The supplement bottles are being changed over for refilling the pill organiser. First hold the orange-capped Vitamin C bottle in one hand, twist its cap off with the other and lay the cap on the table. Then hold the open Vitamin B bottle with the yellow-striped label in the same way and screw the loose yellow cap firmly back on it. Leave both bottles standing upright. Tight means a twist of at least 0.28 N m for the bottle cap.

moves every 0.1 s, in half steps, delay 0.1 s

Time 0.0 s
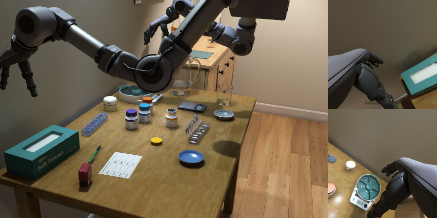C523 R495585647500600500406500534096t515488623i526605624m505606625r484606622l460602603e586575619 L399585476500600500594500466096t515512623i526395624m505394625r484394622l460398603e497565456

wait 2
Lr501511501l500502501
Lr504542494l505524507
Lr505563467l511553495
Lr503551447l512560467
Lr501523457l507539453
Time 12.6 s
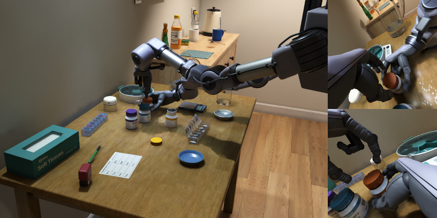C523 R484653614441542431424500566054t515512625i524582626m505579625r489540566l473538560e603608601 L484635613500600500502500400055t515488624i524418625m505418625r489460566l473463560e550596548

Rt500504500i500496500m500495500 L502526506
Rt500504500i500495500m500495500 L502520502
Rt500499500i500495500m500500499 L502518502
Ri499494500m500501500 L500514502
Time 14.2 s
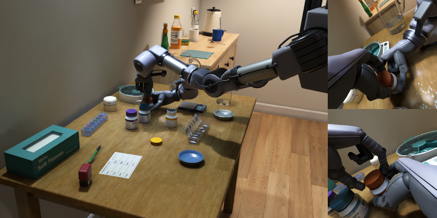C523 R484653614441542431424500565042t515516624i523572625m505575625r489540559l473538554e603608601 L485641613500600500507500400040t515481624i523426625m505426626r489460566l473463560e552599548

L500500500500496500500t500501500i500501500m500501500
L500500500500496500500t501486498i500507499m500507498r500500499l500499499
Rr500501499l500501498 L500500500500494500500t502471492i499514497m500513495r500500497l500500497
L500500500500492500500t504461486i498519495m500519493
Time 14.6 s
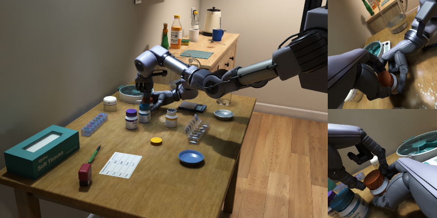C523 R484653613441542431424500565042t515517624i523572625m505575625r488541557l473539553e603608601 L485641613500600500509500400037t515479624i523427625m505427625r489460564l473462558e553600548

L500500500500486500500r500500497l500500497
L500500500500476500500t505462486i498522494m500521492r500500497l500500498
R500500500 L500500500500466500500l500500498
L500500500500458500500t508462485r500500497l500500498
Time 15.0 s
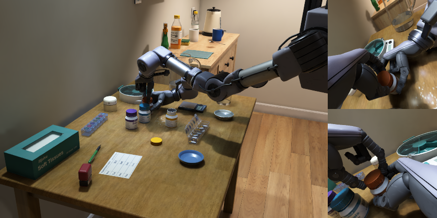C523 R484652613441542431424500565042t514517624i523573626m505576626r488542556l472539551e603607601 L486641614500600500525500403036t510478624i523428625m505427625r489460561l473463555e557604548

L498500500500450500500
L500500498498442500500t512461485i498520494r500499497l500499498
Rt506537488i498476493m500478492r500501499l500501499 L498500498498432502500
L500500498498430502500t517461485i498518495l500499498
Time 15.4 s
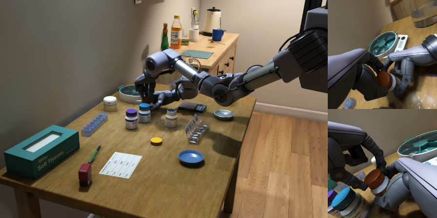C523 R484652613442542430423501564042t513518624i523573626m505576626r488542556l472540551e603607601 L486641614500600501560500420035t506479624i523430625m505427625r488459557l473462553e565609551

L500500498498452502500r500499499
Rt508538488i498477493m500478491 L498500498498478500500t519460484m500522492l500499499
hold
Lt510461484i498520494m500521492r500498499l500499499
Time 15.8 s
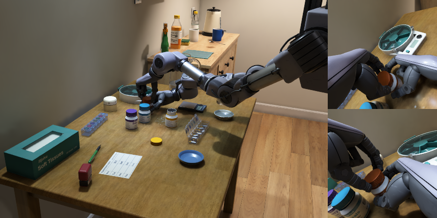C523 R484653613441542431424500565041t515517624i523571626m505574625r488543555l472540550e603607601 L485641613500600500575500434035t521478624i523427626m505428625r488458557l472461552e568609553

Rt506539487m500481493 L502500500500492500500t501471491i498517496m500515495r500499499
L502502500500460500500t497490498i499507499m500504499r500501500
L502502500500426500500t496501500i500501500m500499500r500501501l500501501
L502502502500406500500t497501500i500501500m500499500
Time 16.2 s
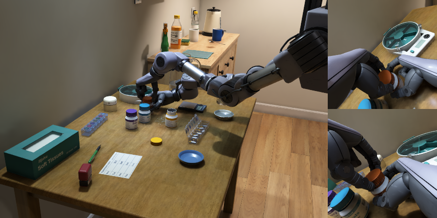C523 R485653613441542431424500565041t516516624i523571625m505574625r488543555l472540550e603608601 L485641613501600500593500463039t520480624i523425626m505427626r488458556l472461551e570608555

L502500502500400500500i500501500
L500500500498400500500t496493499i500504499m500504499r500502509l500501508
L500500502498410502500t498485498i499508499m500508498r500501507l500501506
L500500500498440502500t500476494i499513497m500512496r500500503l500500502
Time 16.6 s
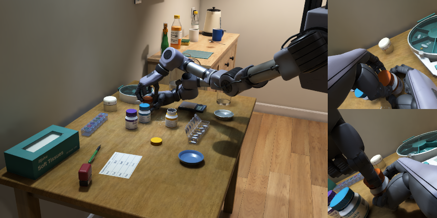C523 R484653613441542432424500565041t516516624i523571625m505574624r488543555l472540550e603608601 L485641614500600500596500528038t516479624i523426626m505426626r489460563l473462558e568597562

L500500498t503470492i499515497m500515495r500500497
L500502496500496500500t503472492r500500497
Lt503475493i499513497m500513496r500500497l500500498
Lt502482496i499510498m500510497
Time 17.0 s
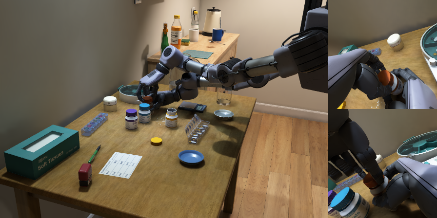C523 R484653613441542431424500565041t516516624i523571625m505574624r488543555l472540550e603608601 L485641613500600500594500533037t517478624i523426626m505427626r489459560l473462555e567593563

L500500500500502500500t500494499i500503499m500503499r500500501l500500499
L500500500500504500500t499500500i500499500m500499500l500500501
L500502500500506500500t499500500
Rt504540487i498480494m500482494 L500502500500508500500t499500500i500499500m500499500
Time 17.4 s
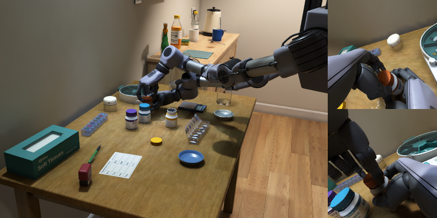C523 R484653613441542432424500565041t516516624i523571625m505574624r488543555l472540550e603608601 L485641614500600500595500530041t517480625i523424626m505425626r489459561l473462555e567594563

L500502498500524500500t500501500m500499500
L500500498500546500500t500502500i500497500m500497500
L500502500502578500500t499507500i501494500m500494500r500500502l500500502
L500500500500600500500t499506500m500495500r500500503l500501503
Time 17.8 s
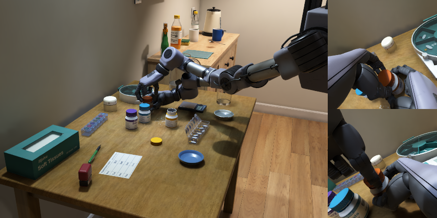C523 R484653614441542432424500566041t516516624i523571625m505574624r488543555l472540550e603607601 L486641614500600500599500490049t516484625i523420626m505421626r489460562l473462556e571603560

L500500498500612500500t499504500i500498500r500500504
L498498500500616500500t499501500l500500502
L498498500502616500500
L498498500502616500500r500500501l500500501
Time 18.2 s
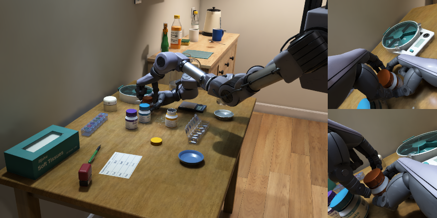C523 R484653614441542431424500565041t516516624i523571625m505574624r488543555l472540550e603607601 L486641613500600499568499427053t516487625i524419626m505419626r489460565l473462559e567609552

L500498500502618498500
L500496502502610498500
L498494500502570498500
L500496500502528498500
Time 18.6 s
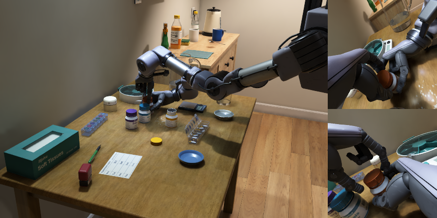C523 R484652614441542432424500566041t516516624i523571625m505574624r488543555l472540550e603607601 L485641613499600500503500400053t515487625i524419626m505419626r489460566l473462559e552598548

L504502500
hold
Rt503540487
hold
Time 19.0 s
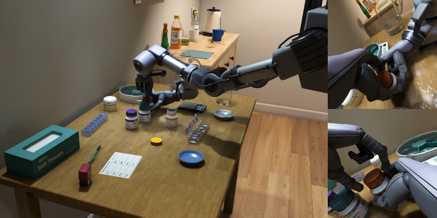C523 R484653613441542431424500565041t515516624i523571625m505574624r488543555l472540550e603607601 L485641613500600500502500400053t515487625i524419626m505419626r489460566l473462559e552598548

L498500500
hold
hold
hold
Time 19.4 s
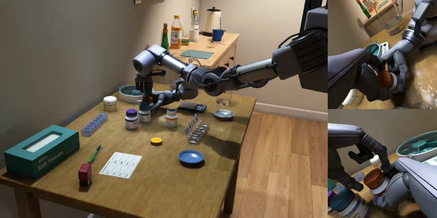C523 R484653613441542431424500565041t515516624i523571625m505574625r488543555l472540550e603607601 L485641613500600500502500400053t515487625i524419626m505419626r489460566l473462559e551597548

hold
L498500500500498500500t500497500i500503500m500504500
L498500502500496500500t500495500i499507500m500506500
L498500502500496500500i500505500
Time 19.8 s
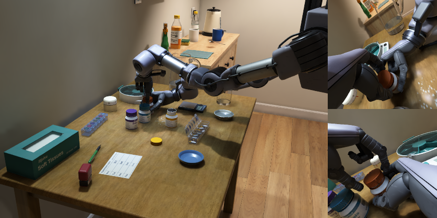C523 R484653613441542431424500565041t515516624i523571625m505574625r488543555l472540550e603607601 L485641614500600500504500400045t515484625i523424626m505424626r489460566l473462559e551597548

L500500502500492500500t500496500i499505500m500506500
L500500502500476500500t500496500i500505500m500505500
L500502502500454500500t500496500
L502502502500424500500t500493499i500504499m500503499
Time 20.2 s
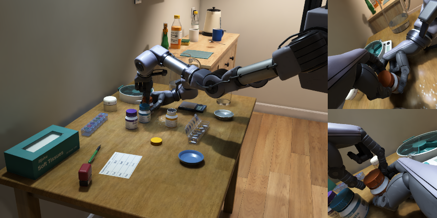C523 R484653613441542431424500565041t515516624i523571625m505574625r488543555l472540550e603607601 L485641614500600500521500402040t515482625i523427626m505428626r489460566l473462559e555602548

L502500500500398500500t502479496i499509498m500509497r500500498l500500498
L502500500500388500500t503469491i499514496m500514495r500500497
L500500500498386502500t504474493i499512497m500512496l500500497
L498498502498384502500t504477494i499513497m500513496r500500497
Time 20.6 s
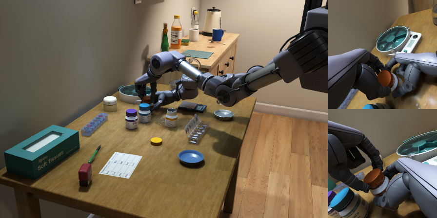C523 R484653613441542431424500565041t514517624i523571625m505574625r488543555l472540550e603607601 L485641614501600500583499444036t514479624i523427625m505428626r489460563l473462557e569608554

L500498502498386502500t504480496i499512498m500511497r500500497l500500498
L500498502498394502500t503482496i499510498m500510497l500500498
L498498502498402502500t502484497i499509499m500508498r500500497l500500498
L498498502498424502500t502486498i499507499m500507498l500499498
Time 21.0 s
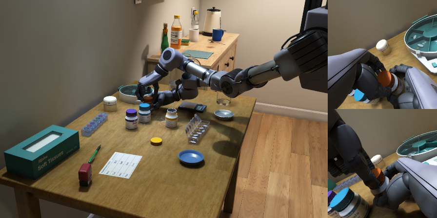C523 R484653614441542431424500565041t514517624i523571625m505575625r488543555l472540550e603607601 L485641614501600501599499516037t515481624i523428626m505429625r489459560l473462555e569598562

L498498500498460502500t502488498i499506499m500506498r500499497l500499498
Lt503489499i500505499m500505499l500499498
Lt503491499i500504499m500504499
Lm500503499r500499499l500499499
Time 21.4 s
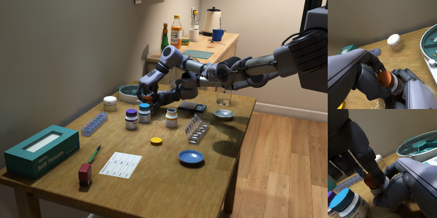C523 R484653613441542431424500565041t514517624i523571625m505575625r488543555l472540550e603607601 L485641614500600500594500533038t515482625i523428626m505429626r488458557l473461552e566592564

L498498500500502500500t501495499i500502499m500502499
L498500500500504500500t499500500i500500501m500500499r500500501l500500501
L500500500500504500500i500499500m500499500r500501501
L500500500500504500500t500501500
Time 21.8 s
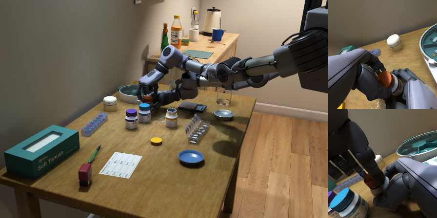C523 R484653613441542431424500565041t515517624i523571625m505574625r488543555l472540550e603607601 L485640614500600500595500531041t514483625i523427626m505428625r488458557l473461553e566593564

L500500500500514500500i500499500m500499501
L500500500500534500500i500498500m500499500
L500502500500562500500t500504500i500495500m500495500
L500502498500590500500t500505500i501493500m500492500r500501504l500501503
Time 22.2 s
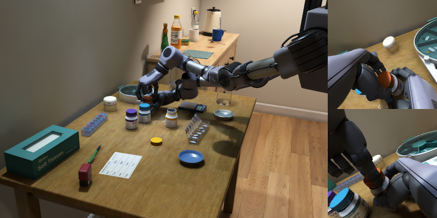C523 R484653614441542431424500565041t515517624i523571625m505574625r488543555l472540550e603607601 L485641614501600500600499499046t514486625i523424626m505425626r488459558l473461553e569600561

L500500498500608500500t501504500m500493500r500501506l500501504
L500498498500614500500t501501500l500501505
L498498500502616500500t501499500r500500504
L498500500502618500500r500500503l500500502
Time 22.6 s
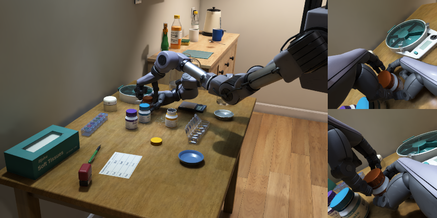C523 R485653614441542431424500565041t515517624i523571625m505574625r488543555l472540550e603607601 L485641614500600499576499435053t515488625i524419626m505419626r489460564l473462558e567608553

L498498500502618500500l500500501
Rt506540487 L500498500500616500500l500500501
L500496500502590498500
L500496500502546498500
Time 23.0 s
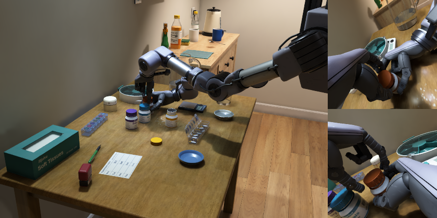C523 R484653614441542432424500566041t516517624i523571625m505574625r488543555l472540550e603608601 L485641614499600500508500400053t515487625i524419626m505419626r489460566l473462559e553599548

hold
hold
hold
Lt500497500i500503500m500504500
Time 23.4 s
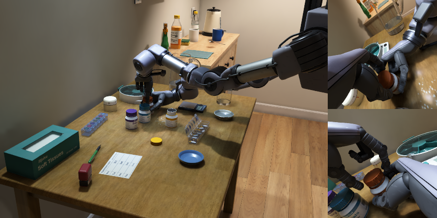C523 R484653613441542431424500565041t516516624i523571625m505574625r488543555l472540550e603607601 L485640614500600500502500400053t515487625i524419626m505419626r489460566l473462559e551597548

L500500500500496500500t500495500i499507500m500506500
Li499506500
L502502500500492500500t500496500i499506500m500506500
L500500500500476500500t500496499i500504499m500505499
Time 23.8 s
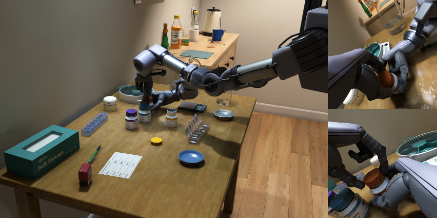C523 R484653613441542431424500565041t516516624i523571625m505574625r488543555l472540550e603607601 L485640614500600500506500400042t515482625i523426626m505426626r489460566l473462559e552598548

L500500500500454500500t500496499
L502500500500424498500t501493499i500506499m500504499
L500500500500398500500t502479496i499512498m500510497r500500498l500500498
L502498500500388500500t504467490i499518495m500516494r500500497
